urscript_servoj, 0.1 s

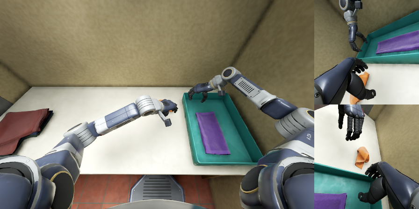R joints 50 78 -89 62 110 -67 -65, 570 -260 160, -1 -4 -100, 35 94 -4, 57, tips 15 11 124, 21 83 125, 4 82 125, -13 83 121, -28 86 109. L joints 24 50 -80 103 36 -64 20, 446 -71 167, 9 -10 -99, -63 77 -13, 67, tips 15 -6 124, 21 -88 126, 4 -88 125, -13 -89 122, -28 -90 109. Torso joints 639. Base. Head 0 52. Camera 110 -1 694, 62 0 -79, 0 -100 0
servoj([0.8687, 1.3588, -1.5587, 1.0796, 1.9190, -1.1700, -1.1325]) # right
rq_move(103) # right
set_thumb([0.015, 0.011, 0.124]) # right
set_index([0.021, 0.083, 0.125]) # right
set_middle([0.004, 0.082, 0.125]) # right
set_ring([-0.013, 0.083, 0.121]) # right
set_little([-0.028, 0.086, 0.109]) # right
servoj([0.4124, 0.8668, -1.3876, 1.7946, 0.6298, -1.1173, 0.3519]) # left
rq_move(76) # left
set_thumb([0.015, -0.006, 0.124]) # left
set_index([0.021, -0.088, 0.126]) # left
set_middle([0.004, -0.088, 0.125]) # left
set_ring([-0.013, -0.089, 0.122]) # left
set_little([-0.028, -0.090, 0.109]) # left
set_torso([0.639])
set_base([0.000, 0.000, 0.0000])
set_head([0.0015, 0.9023])

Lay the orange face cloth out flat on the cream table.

servoj([0.8531, 1.3603, -1.5620, 1.0822, 1.9088, -1.1276, -1.0602]) # right
set_thumb([0.015, 0.010, 0.124]) # right
set_middle([0.004, 0.083, 0.125]) # right
set_little([-0.028, 0.085, 0.109]) # right
servoj([0.5008, 0.8603, -1.3708, 1.7742, 0.6184, -1.1121, 0.3599]) # left
set_index([0.021, -0.088, 0.125]) # left
